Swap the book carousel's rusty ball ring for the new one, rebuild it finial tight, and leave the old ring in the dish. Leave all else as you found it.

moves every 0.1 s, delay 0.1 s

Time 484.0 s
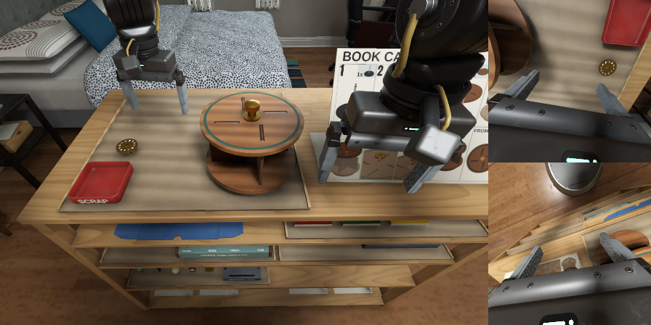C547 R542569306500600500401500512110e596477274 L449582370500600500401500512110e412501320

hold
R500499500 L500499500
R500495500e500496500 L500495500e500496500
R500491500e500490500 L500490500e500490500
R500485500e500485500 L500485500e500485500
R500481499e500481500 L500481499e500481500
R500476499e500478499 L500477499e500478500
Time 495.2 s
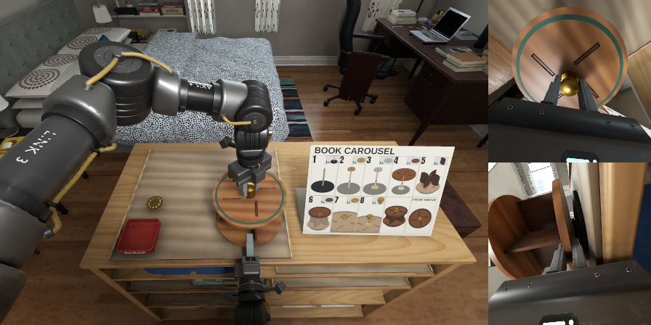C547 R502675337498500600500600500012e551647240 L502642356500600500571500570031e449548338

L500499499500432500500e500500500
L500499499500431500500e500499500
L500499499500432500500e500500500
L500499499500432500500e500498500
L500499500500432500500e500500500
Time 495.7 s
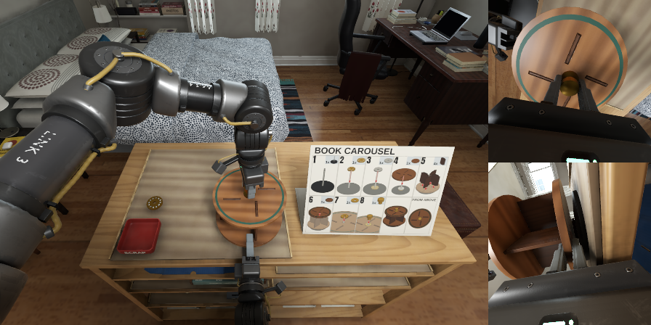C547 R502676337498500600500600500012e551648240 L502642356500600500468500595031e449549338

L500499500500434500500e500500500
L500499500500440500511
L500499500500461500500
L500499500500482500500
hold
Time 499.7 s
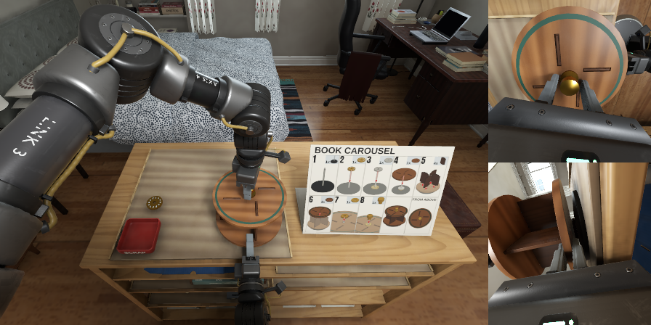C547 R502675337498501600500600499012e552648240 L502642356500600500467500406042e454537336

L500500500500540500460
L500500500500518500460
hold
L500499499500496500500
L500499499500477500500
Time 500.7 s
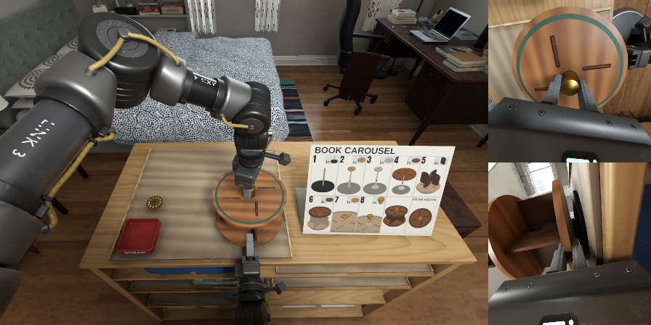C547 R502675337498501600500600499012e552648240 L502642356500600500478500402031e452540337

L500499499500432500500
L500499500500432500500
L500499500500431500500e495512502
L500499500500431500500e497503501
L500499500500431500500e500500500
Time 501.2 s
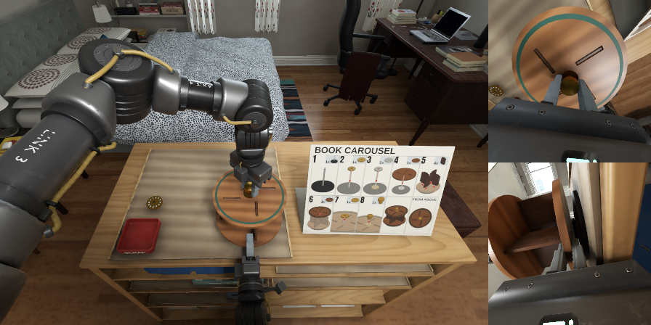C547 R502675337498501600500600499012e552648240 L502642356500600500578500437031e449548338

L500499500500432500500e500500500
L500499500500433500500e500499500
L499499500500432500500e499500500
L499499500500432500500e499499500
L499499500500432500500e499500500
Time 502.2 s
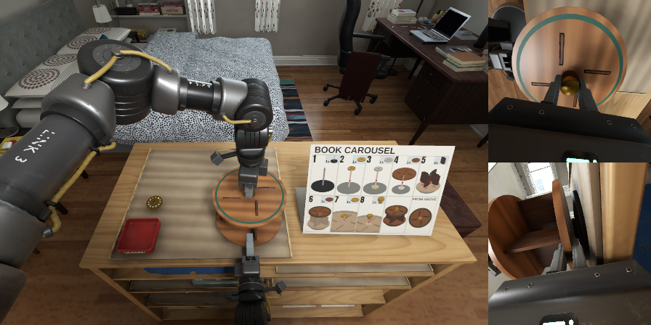C547 R502675337497501600500600499012e552648240 L502641356500600500502500600031e449548338

L499499499500432500500e502499499
L499499499500434500500
L499499499500440500511
L499499499500461500500
L500500499500482500500
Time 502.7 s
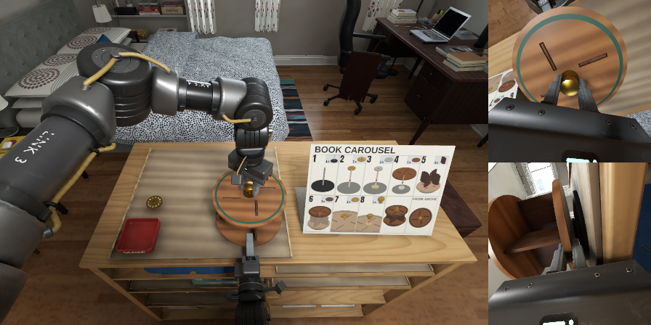C547 R502674337497501600500600499012e552648240 L502641356500600500412500548036e448550338

hold
hold
hold
hold
hold
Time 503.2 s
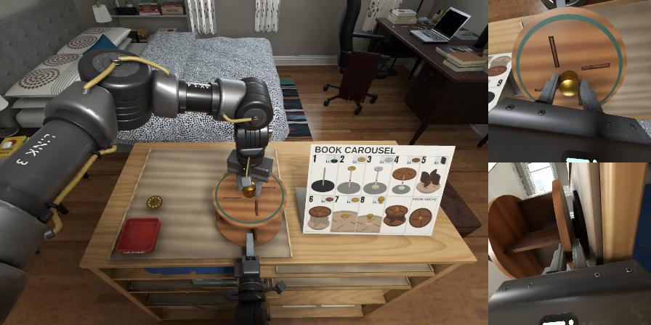C547 R502674337498501600500600499012e552648240 L502641356500600500406500534042e448551339

hold
L500499499500523500500e503492499
L500499499500545500500
L500499500500562500500e506482498
L500500499500566500500
L500499500500568500500
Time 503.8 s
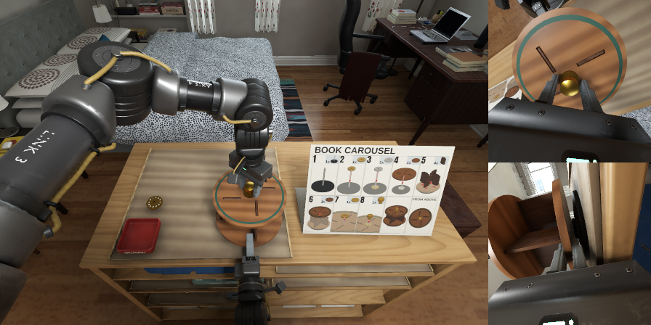C547 R502675337498501600500600499012e552648240 L502641356500600500431500573042e449548338

L500500499500568500500e507483497
L500500499500568500500
L500499500500568500500
L499499500500567500500
L500499500500568500500
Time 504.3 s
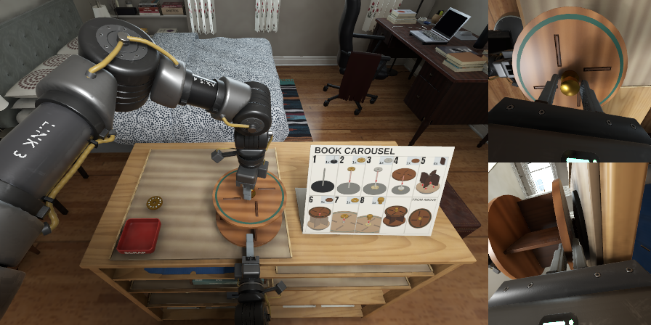C547 R502675337498501600500600499012e551648240 L502642356500600500535500594042e452540337

L500500499500568500500e503493498
L500499499500568500500e501497499
L500500500500568500500e498499500
L500499500500568499500e499498500
L500500500500568500500e499499500
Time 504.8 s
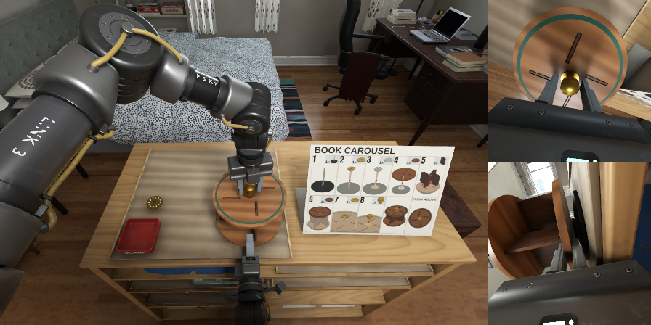C547 R502675337498501600500600499012e552648240 L502641356500600500598500521042e454537336

L500500499500568500500e500500500
L500500499500569500500e499500500
L500499499500568500500e499499500
L500499500500567500500e499500500
L500500500500568500500e497502501
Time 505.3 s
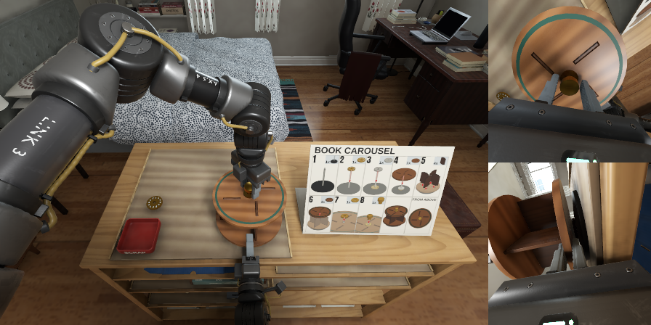C547 R502675337498501600500600499012e552648240 L502642356500600500561500421042e454537336

L500500500500569500500e499500500
L500500500500568500500e499499500
L500500499500566500500e499499500
L500499499500560500460e499499500
L500499499500539500460
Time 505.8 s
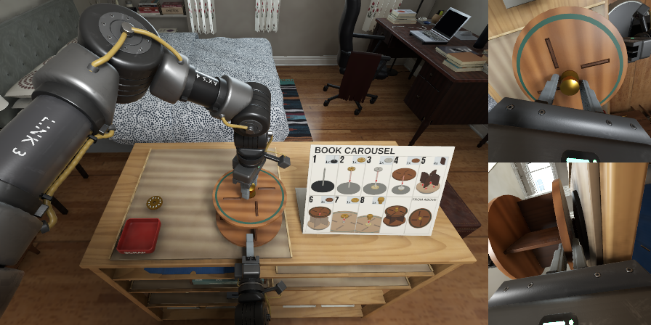C547 R502675337498501600500600499012e552648240 L502642356500600500447500415042e454537336

L500499500500518500460
L500500500500504500464
hold
hold
L499500499500496500500
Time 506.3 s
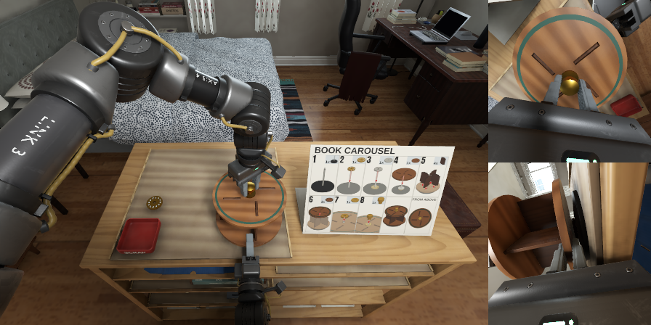C547 R502675337498501600500600499012e552648240 L502641356500600500421500439031e454536336

L499500499500477500500
L499500499500456500500
L499500500500440500500
L500500500500434500500
L500500499500432500500
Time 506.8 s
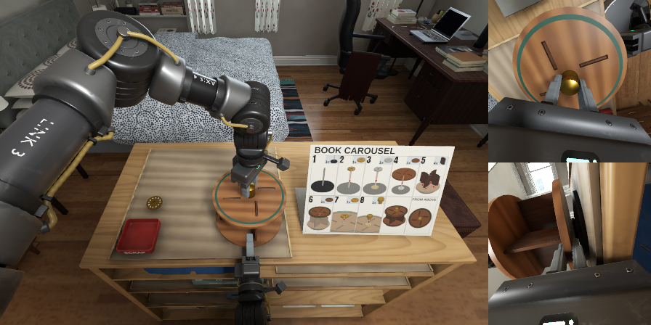C547 R502675337497501600500600499012e552648240 L502641356500600500457500410031e452540337

L500500499500432500500
L500500499500432500500
L499500499500432500500
L499500499500432500500e497506501
L499500499500431500500e500501500
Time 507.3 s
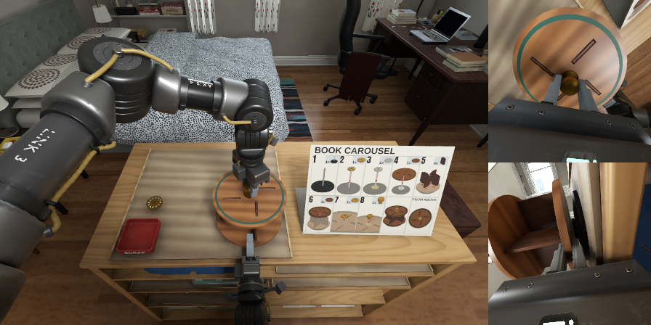C547 R502675337498501600500600499012e552648240 L502641356500600500562500422031e449548338

L499500499500432500500e500498500
L500500499500431500500e500499500
L500500499500432500500e500501500
L500500499500432500500e500499500
L499500499500432500500e499500500
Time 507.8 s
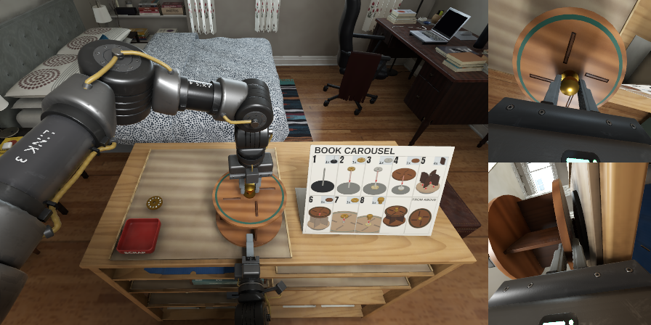C547 R502675337497501600500600499012e552648240 L502641356500600500599500511031e449548338

L499500499500432500500e499498500
L499500499500432500500e499500500
L499500499500432500500e500501500
L500500499500431500500e500501500
L500500500500431500500e500502500
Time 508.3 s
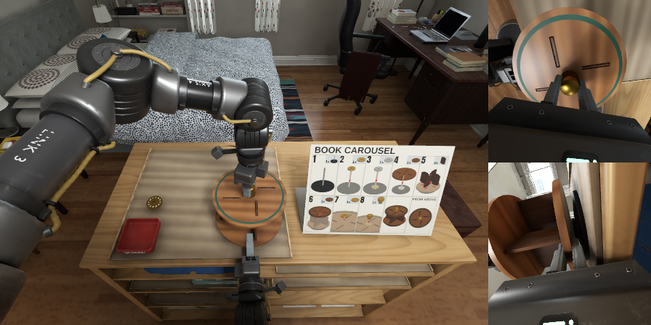C547 R502675337497501600500600499012e552648240 L502641356500600500524500597031e449548338

L500500500500432500500e500499500
L499500500500432500500e500501500
L499500500500435500500e500499500
L499500500500440500511
L499500499500461500500
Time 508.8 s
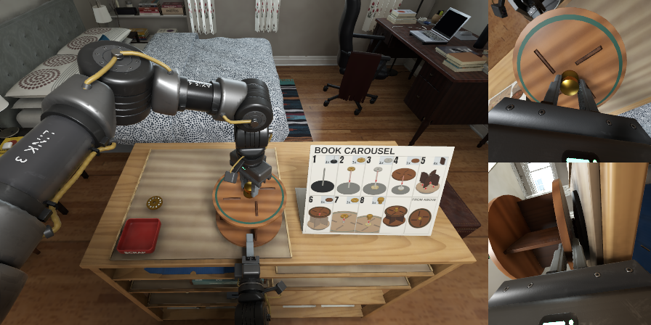C547 R502675337497501600500600499012e551648240 L502642356500600500423500564031e448549339

L500500499500482500500
L500499499500496500500
hold
hold
hold
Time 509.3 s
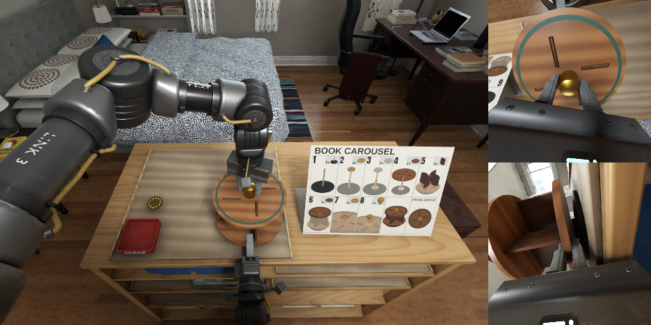C547 R502675337498501600500600499012e551648240 L502642356500600500406500534042e448550339

hold
L500500500500522500500
L501500500500545500500e506486498
L501500499500562500500
L500499499500566500500
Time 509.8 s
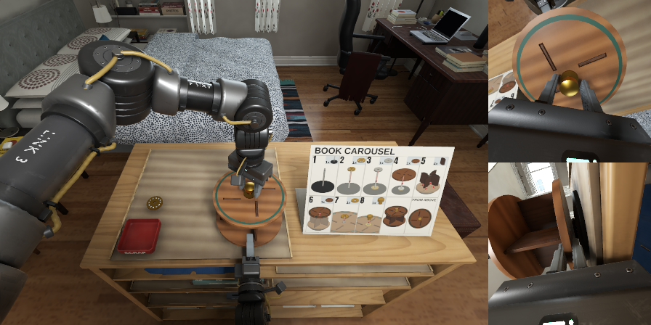C547 R503675337498501600500600499012e552648240 L502642356500600500424500565042e449548338

L499499500500567500500
L499499500500568500500e507484497
L500499500500568500500
L500499499500568500500e510481495
L500500499500569500500e507487496
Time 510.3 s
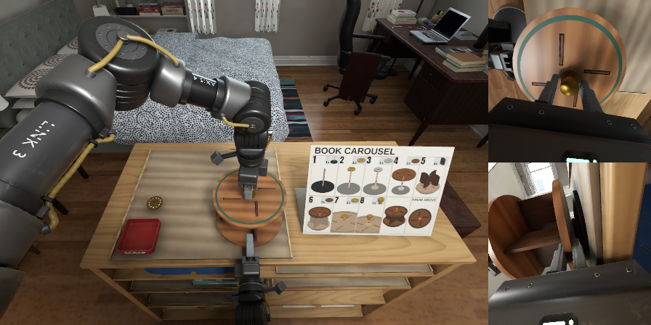C547 R503675337498501600500600499012e552648240 L502642356500600500513500599042e452541337

L500500500501568500500
L500500500500568500500e499499500
L500499500500568499500e497501501
L500500499500568500500e497502501
L500500500500568500500e499500500
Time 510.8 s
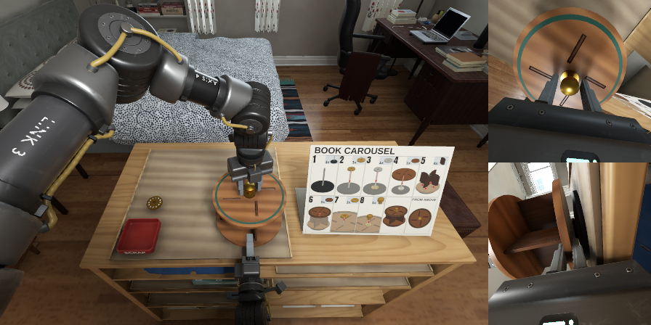C547 R502675337497501600500600499012e552648240 L502641356500600500598500521042e454537336

L500499500500568500500e500500500
L500499500500568500500e500499500
L500500499500568500500e499499500
L500500499500569500500e499500500
L500500499500568500500e499500500
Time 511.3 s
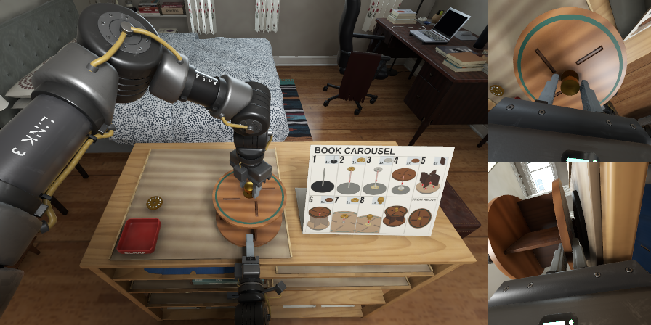C547 R502675337497501600500600499012e552648240 L502641356500600500570500429042e454537336

L500499500500568500500e500500500
L500499500500568500500e500499500
R500499500 L500500499500568500500e500499500
L500500499500565500500e499499500
L500500500500559500460
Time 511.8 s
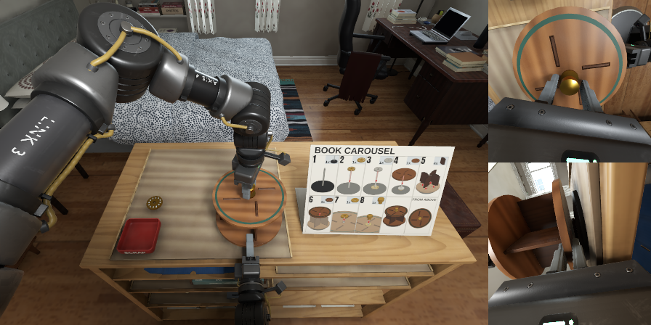C547 R502675337498501600500600499012e552648240 L502641356500600500466500406042e454537336

L500500500500540500460
L500499500500518500460
hold
L500499499500496500500
L500499499500477500500
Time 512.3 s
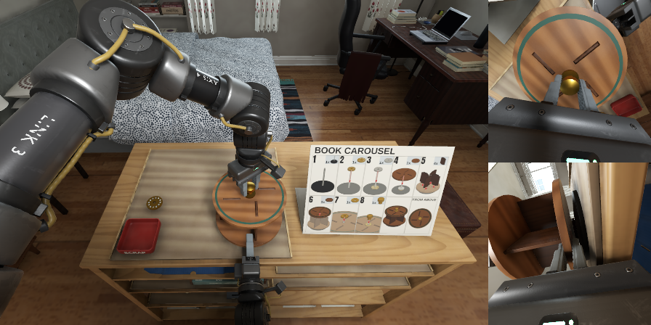C547 R502675337498501600500600499012e551648240 L502641356500600500421500438031e455535335

L500499499500456500500
L500499499500441500500
L500499499500435500500
L500499499500433500500
L501499499500431499500
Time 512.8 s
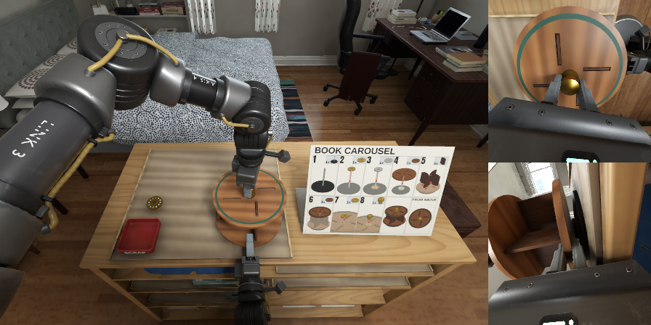C547 R502675337498501600500600499012e551648240 L502641356500600500489500401031e452540337

L501499499500431499500
L501499500500432500500
L500499500500433500500e495513502
L500499500500432500500e497505501
L500499500500432500500e499496500
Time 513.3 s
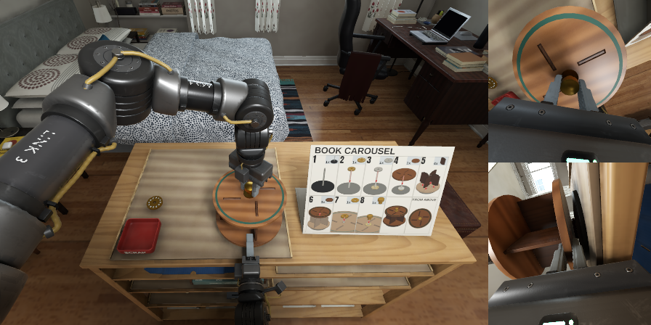C547 R502675337498501600500600499012e551648240 L502641356500600500584500446031e449549338

L500499500500432500500e499496500
L500499500500432500500e499496500
L500499500500431500500e500500500
L499499500500432500500e499499500
L499499500500432500500e499499500
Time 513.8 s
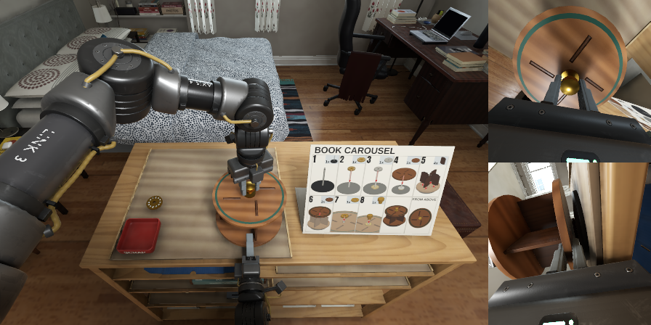C547 R502675337497501600500600499012e552648240 L502641356500600500585500552031e449548338

L499499500500432500500e499499500
L499499500500432500500e500499500
L499499500500431500500e500501500
L499499500500431500500e499500500
L499499500500432500500e499500500
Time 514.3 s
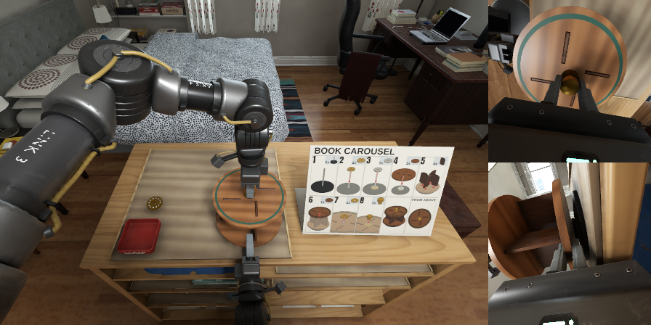C547 R502675337497501600500600499012e551648240 L502642356500600500490500599031e449548338

L498499499500433500500e498499500
L499499499500435500500
L499499499500440500511
L499499499500460500500
hold
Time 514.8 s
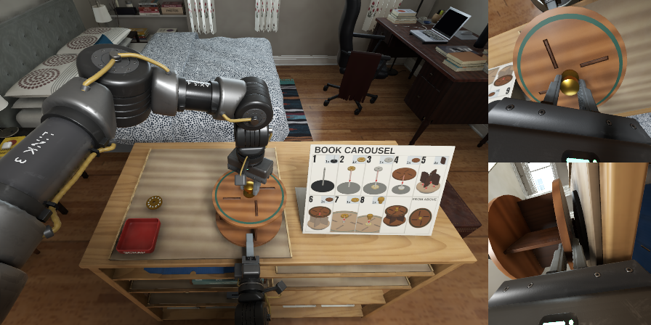C547 R502675337497500600500600500012e552648240 L502641356500600500412500548031e448550338

hold
hold
hold
hold
L500500499500522500500e503492499
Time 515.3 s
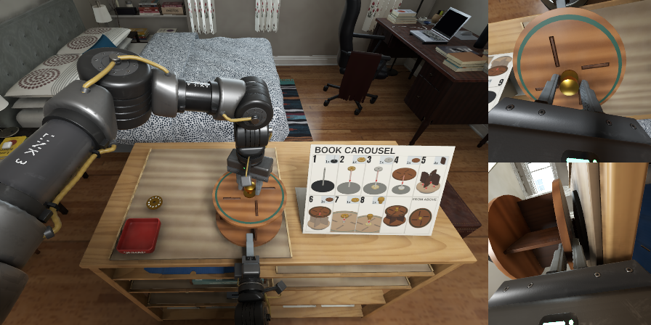C547 R502675337498501600500600499012e552648240 L502641356500600500406500534042e448551339

L500499499500545500500
L500499499500562500500
L500499499500566500500
L499500500500568500500e508482497
L500499500500568500500
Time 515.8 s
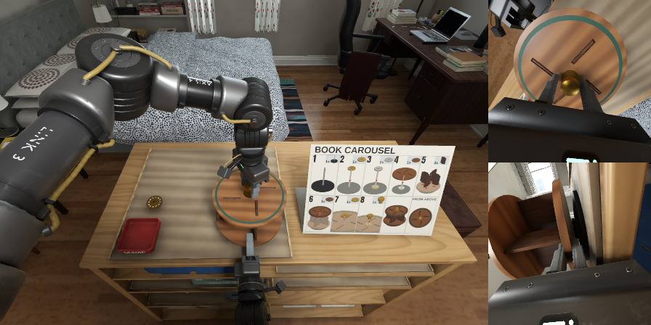C547 R502675337498501600500600499012e552648240 L502641356500600500459500591042e449546338

L500499500500568500500
L500500499500568500500
L500500500501568500500e507484496
L500500499500568500500
L500499500500567500500e506490497
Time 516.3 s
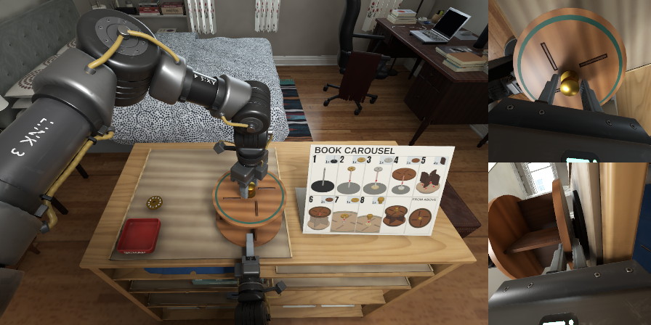C547 R502675337498501600500600499012e552648240 L502641356500600500564500577042e453539337

L500499499500568500500e499499500
L500499500500568500500e497502501
L499500500500568500500e498502501
L500500500500568500500e500500500
L500500499500569500500e499500500
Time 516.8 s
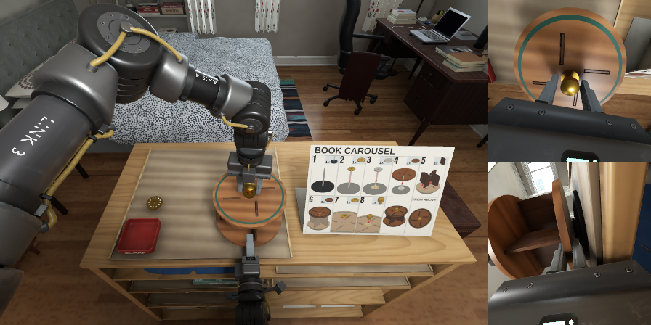C547 R502675337498501600500600499012e552648240 L502641356500600500597500476042e454537336

L500500499500568500500
L500499500500568500500e501497499
L500499500500568500500e499499500
L500500499500568499500e498502501
L500500499500568500500e499499500
